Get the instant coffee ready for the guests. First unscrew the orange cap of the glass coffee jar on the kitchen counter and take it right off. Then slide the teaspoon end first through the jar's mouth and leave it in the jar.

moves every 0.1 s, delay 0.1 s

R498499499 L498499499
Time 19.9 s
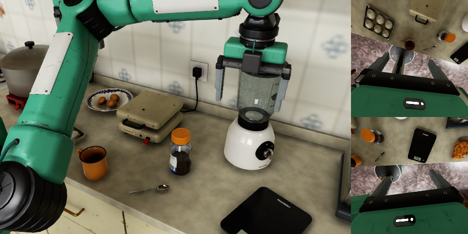C533 R538576382499600500593501464110e452535413 L435567448499600500593501464110e343524447

R498496499 L498497499
R498490499e500493501 L498491499e501493501
R498483499e500485501 L498483499e501484502
R498477499e501480501 L498477499e502480501
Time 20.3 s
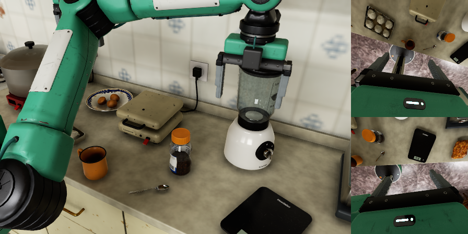C533 R538573382499600500593501464110e452534413 L435564448499600500593501464110e343523447

R498473499e501479500 L498473499e502480500
R499473499e501479500 L498474499e502480500
R499478499e501481501 L498479499e502481501
R498480500e500482501 L499481500e502482501
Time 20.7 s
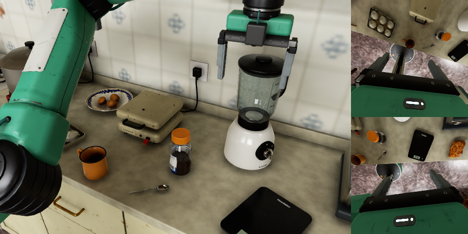C533 R538562382499600500593501464110e452524413 L435553447499600500593501464110e343513447

R498480500e500482501 L499480500e502482501
R498479499e500482501 L498479499e501482501
R498480499e501482501 L498480499e501482502
R498485499e500483503 L498485499e500483503
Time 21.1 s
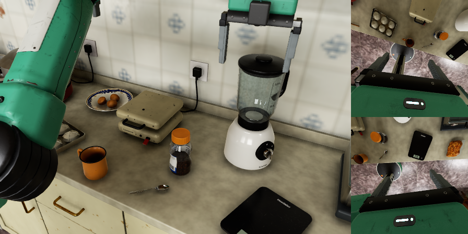C533 R538553382499600500593501464110e452515413 L435544448499600500593501464110e343504447

R498493499 L498493499e500490503
hold
hold
hold
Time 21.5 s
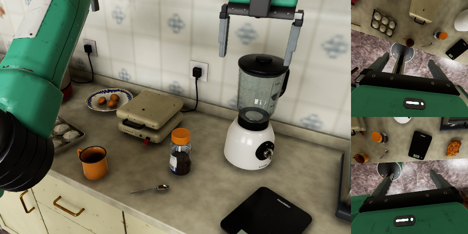C533 R538551382499600500593501464110e452510413 L435542448499600500593501464110e343499448

hold
hold
Re496489492
Re490475482
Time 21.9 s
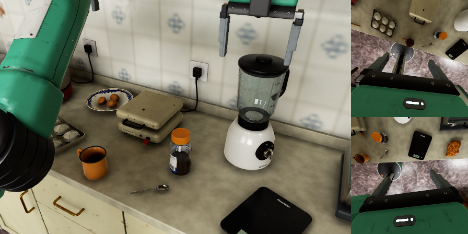C533 R538551382499600500593501464110e452510413 L435542448499600500593501464110e343499447

R498498499e489469476
Re491469473
Re493471472
R499499499e495473470
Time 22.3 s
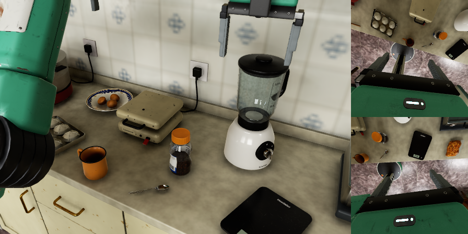C533 R538551382499600500593501464110e448497403 L435542448499600500593501464110e343499447

Re497475469
Re499477468
Re501478467
Re503479466
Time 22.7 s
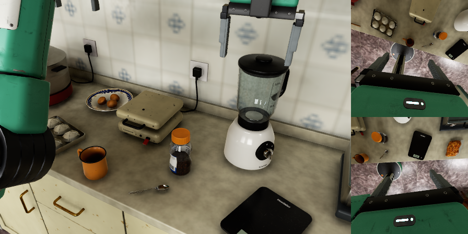C533 R538551382499600500593501464110e446486389 L435542448499600500593501464110e343499447

R498500499e504485472 L498501499501501499500
R498503501500501500500e503495489 L498506500501502498500
R498509503 L497514502502504496500
R497515505500502500500 L496524504503506493500
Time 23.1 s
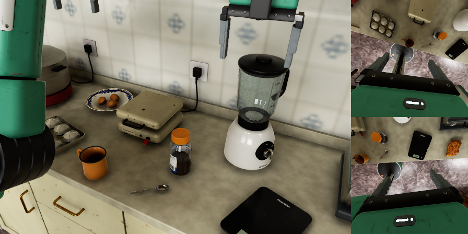C533 R538552382499600500593501463110e446479377 L435544447501600501592499462110e342500448

R496521507500503500500 L496532504505508491500
R496528508500503499500e505507512 L496538504506511489500e478514517
R496532508500504499500e506508513 L496541503506512488500e476517518
R496535509501505500500e507510515 L497542502506512487500e477520519
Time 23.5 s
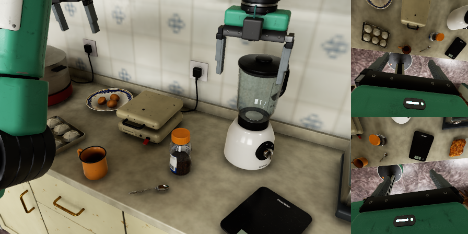C533 R537563386500600500591500459110e447481382 L434559450516598507585490448110e333504455

R496537510501505500500e508512517 L500542503507512487500
R497536510500504500500e509512517 L505540502507512488500
R496536511500504499500e509513517 L511537499506512488500
R495536511500505499500e508513517 L519535497506512487500
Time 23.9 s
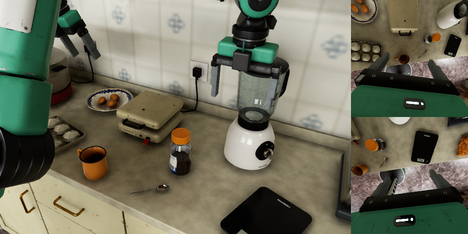C533 R536580391499600500588501453110e451486388 L435578451536592512571481432110e325513462

R493534513500505500500e506514517 L526532495507512487500
R490529516500504500500 L530530493507511488500
R487526519500504500500 L532531492506512488500
R483522522500504499500 L532530493506512487500
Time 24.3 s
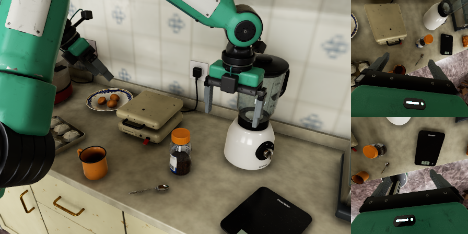C533 R532595398500600500585500447110e452491395 L448593448556582512553476418110e330521467

R480518525501505499500e488512516 L532529494507511487500
R477516528501505500500e486511515 L532530493507512487500
R477515528500504500500e484513517 L532530491507512487500
R477515528500504500500e482515517 L532530493507512487500
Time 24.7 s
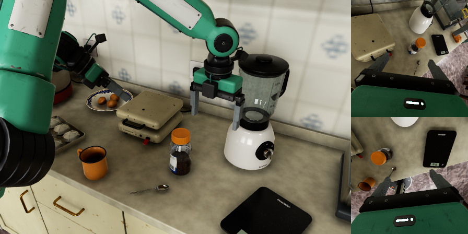C533 R524604409500600500580500441110e447496402 L463607445572569507532477408110e339535471

R477515529501505500500e482515516 L532530493506512487500
R476515529501505500500e484514514 L532530493506511487500
R477515528500504500500e488511510 L531530493507511487500
R478516527500504500500e494507506 L529531493507512487500e511568498
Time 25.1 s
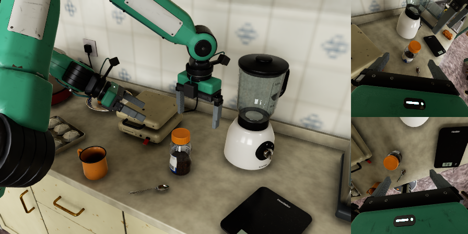C533 R514611422500600500576500435110e438502409 L477620442584553498510482402110e347558474

R481517524501504500500e499505504 L526532494507511487500e506574493
R483519520501504500500e502506505 L522535495507511487500e503575488
R486519516500504500500e502509507 L519534495506510488500e504564484
R490516511500503500500 L517530496505509489500e506546484
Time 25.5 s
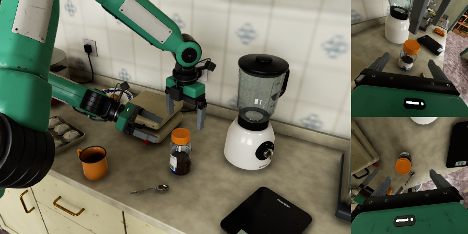C533 R506619432500600500572500430110e436505411 L488636439592537486488492401110e351589472

R494514506500502500500 L514523497505507492500e509530486
R497510502501502500500 L510514497503505494500
R499506499 L505506498
L501502499501501499500
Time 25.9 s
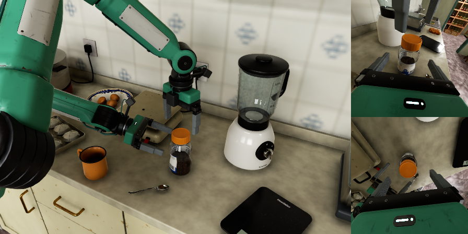C533 R504625435500600500569500428110e437508413 L494645437594528479478499402110e354603466

hold
L499499499
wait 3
R498498499 L498498499
hold
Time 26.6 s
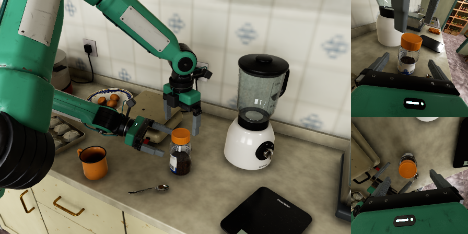C533 R504626435500600500569500428110e437508413 L494645437594528478477500403110e355604465

R498498498
L499499499
R499499499
R499499500500500500471
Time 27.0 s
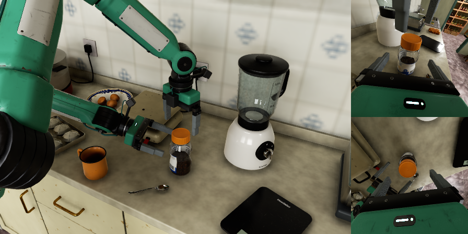C533 R504625435500600500569500428110e437508413 L494645437594528478477500403110e355604465

R498502500 L502500498
R498505501 L507502496
R498509502 L513506494
R498512503e500514510 L518508494500499500500
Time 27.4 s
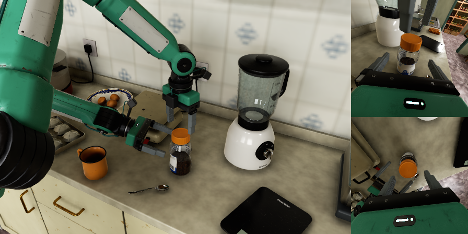C533 R503627435500600500569500428081e437509414 L496645436594527478477500403110e356604464

R498515502499500500500 L520507493
R498515501 L517506494
R499514500 L511504496
R499511499e503512507 L506501498
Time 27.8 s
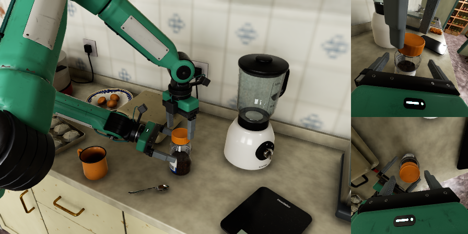C533 R503633436500600499569499428081e438514417 L505649434594527479478500402110e365606459

R498508499e501511506 L502499498
R498505499e501507504
Re501505503
hold
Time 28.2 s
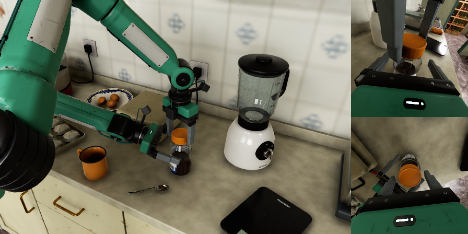C533 R503638436500600499569500428081e438517419 L507650433594528479478500402110e367606458

hold
R499499499500500500460 L498499499500500500460
R499499499500500500460 L498499499500500500460
R499499500500500500460 L499499499500500500460
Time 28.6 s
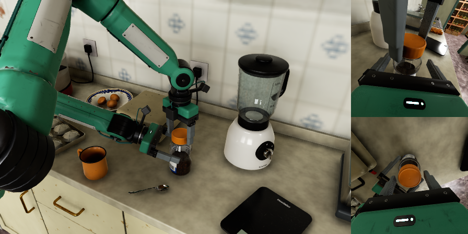C533 R503638436500600499569500428066e438517419 L506650433594528479478500402091e367606458

R499499500501500500490 L499499499500500499460
R499499502501500499490 L499499496500501499490
R499499502501500499490 L498499496500501500490
L498499496500500500490
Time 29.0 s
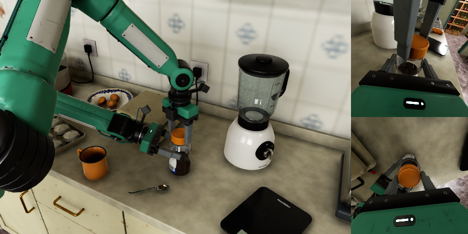C533 R503638436500600499569499428060e438517419 L506650434594527479478500402072e367606458

L499499495
hold
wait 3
R500499502501493500500
R500499502501484500500e501503502
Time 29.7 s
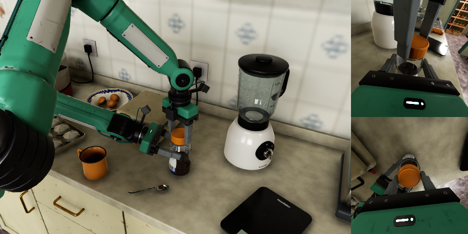C533 R503638436500600499569500428060e438517419 L506650434594527480479500402072e367606458

R499499501501475500500
R499499502501469500500e501502501
R499499502500459500500e499504502
R499499502500451500500e501503502
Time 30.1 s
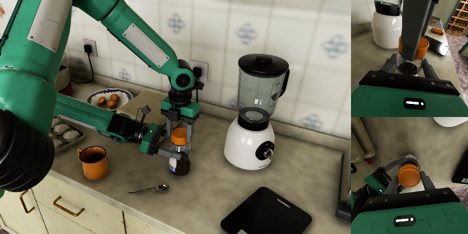C533 R503638436500600499589500455060e439517419 L506650434594527480479500402072e366607458

R498499502500448501500e502502502
R498499502500447501500e502503502
R498499502500447501500e501503501
R497499501500447501500e500504502
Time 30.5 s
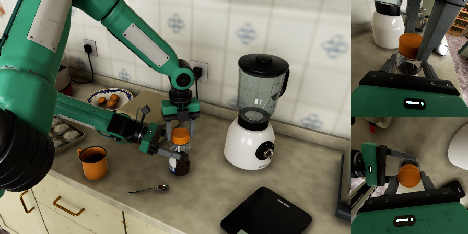C533 R503638436500600499596500530060e439517419 L506650434594527480479499402072e366606458

R497499501500447502500e501503502
R497499501499447502500e501503502
R497499501499448501500e500503502
R497499500499448501500e500503502 L500499496501501500500
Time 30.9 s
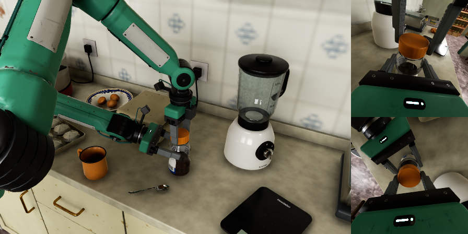C533 R503638436500600499545501589060e439517419 L506650434594527480479499402072e366606458

R497499500499447501500e499504502
R497499500499447501500e499505503
R497498500499447501500e498504503 L501499497
R497498499499447501500e498504503
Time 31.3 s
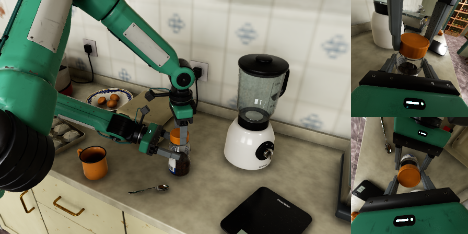C533 R503637436500600499467500594060e439517419 L506650434594527479478499402072e366607458

R497498499499447501500e498504502
R497498499499447500500e499504502
R498498499499448500500e498504502
R498498499499448500500e498504503
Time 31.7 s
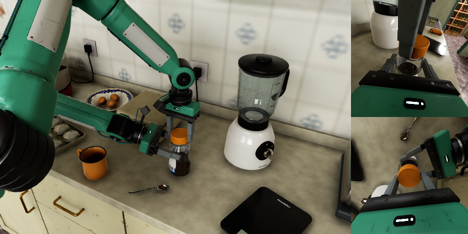C533 R503637436500600499409500542060e439516419 L506650434594527479478500402072e366607458

R499498499499447500500e499503502
R499498499499448500500e499503502
R499498499499448500500e498504502
R499498500499448499500e498504502
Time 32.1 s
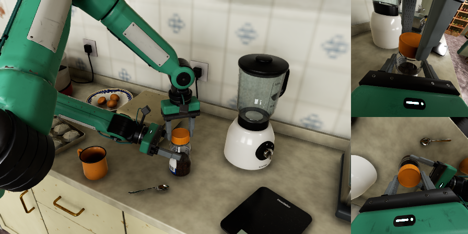C533 R503637436499600499407499464060e439516419 L506650434594527479478500402072e367606458

R499498500500448499500e498503502
R499498500500450500500e498503502
R499496500500462500500e500502501
R500495500500477500500
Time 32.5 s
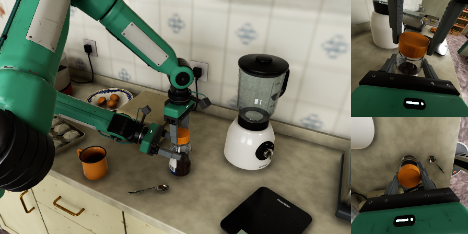C533 R503637436500600499460499408060e438517419 L507650434594528479478500402072e367606458

R500496500501489500500e500501501
Re500503502
hold
R499498501
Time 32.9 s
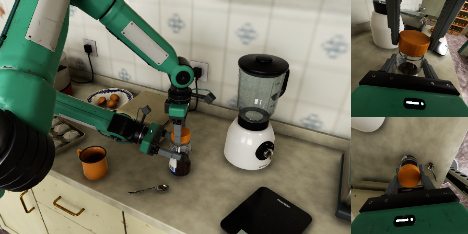C533 R503636436500600499481499402060e438516419 L507650434594528479478500402072e367606458

hold
R499496501
R499492500
R499486500
R499482500e499490494
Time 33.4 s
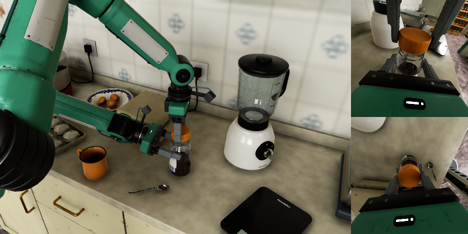C533 R503634436500600499481499402060e437515418 L507650434594528479478500402072e367605458

R500479499e500488492
R503479496500502500500e501490493
R509483490500504500500e506493495
R517488482500506500500 L499499500499500500538
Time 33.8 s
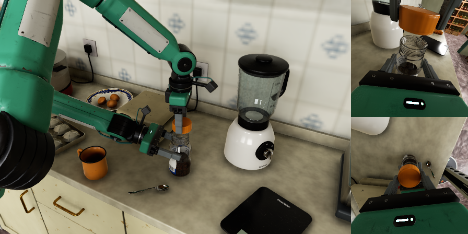C533 R504626435500600499479500402060e436510415 L506650433594528479478500402072e367606458

R527493474500508500500
R534498468500510500500 L499499499
R533505468500511499500
R528513472500511499500 L498499499
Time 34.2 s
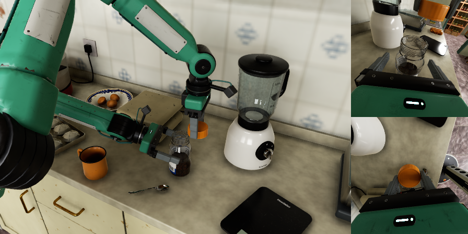C533 R518624424500600500466500406060e446507412 L507650433594528479478499402110e367605458

R521526478500511500500 L495497500
R514537486500511499500 L492494501
R509546490500512499500 L488490502
R506548492500512499500 L483486503
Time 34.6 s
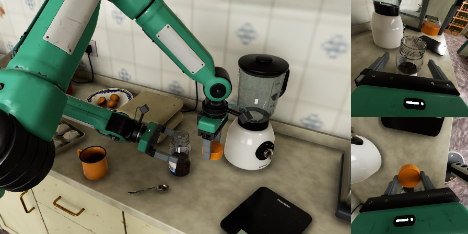C533 R527638416500600499451500413060e460513413 L505648434594528479478499402110e365605459

R506549492500511500500 L478482504
R505547493501511500500e525537509 L475480503
R504542494501511499500e519535508 L475481502501500501500
R502534496500510499500e510534509 L476483499501499502500
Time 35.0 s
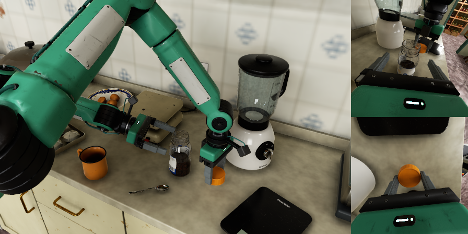C533 R530660413500600499436500423060e473528417 L495641436594528479478499402110e356603465

R501524498500508499500e499531512 L478487492501497505500e483498507
R499515500501505499500e493527513 L480491487501496508500e490497505
R498508500501503500500e492520510 L483495484501496510500e497494503
R499503499e493513507 L487498483502496510500
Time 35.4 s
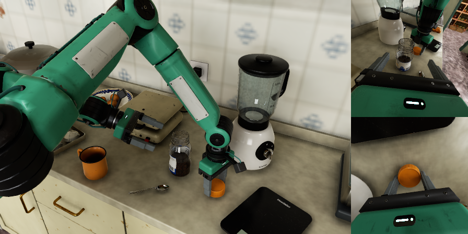C533 R530670412501600500428500431060e474540422 L486636432591537484483499401110e348601469

R500500499 L492499486502497507500
L495499491501499504500
L497500496500500502500
L498499498500500501500
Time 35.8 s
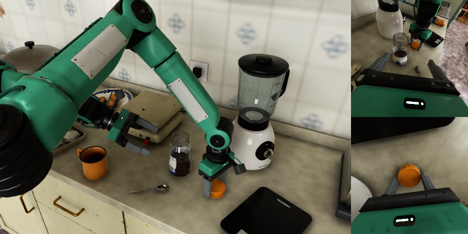C533 R531670412500600500427500431060e472543423 L483636428588546488487500401110e349600469

hold
L499499499
R499500499500500499525 L499500499500500500460
L497503496500499501460
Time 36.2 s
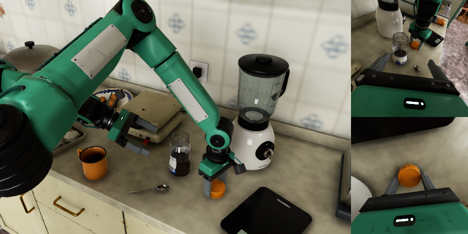C533 R531670412500600500427500431060e472543423 L483636427588547488487500401110e349599469

L494507492500497502460
L489514485500495505500
R498497499 L485521479500494508500
R498495499 L481528474500493509500
